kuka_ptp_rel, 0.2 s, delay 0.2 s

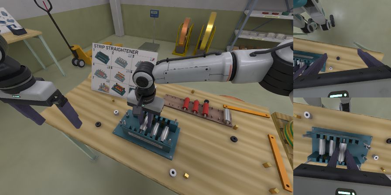R joints 98 4 -107 88 99 -74 100, 421 39 73, 0 0 -100, 31 95 0, 28. L joints 116 79 -104 128 101 -96 49, 330 330 179, 0 0 -100, 0 100 0, 128. Torso joints 347. Base. Camera 151 8 518, 70 7 -72, 10 -100 0

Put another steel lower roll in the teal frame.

R: PTP_REL {A1 -0.42, A2 -0.03, A3 -0.29, A4 0.11, A5 -0.45, A6 0.37, A7 0.22}
R: GRIP(0.0)
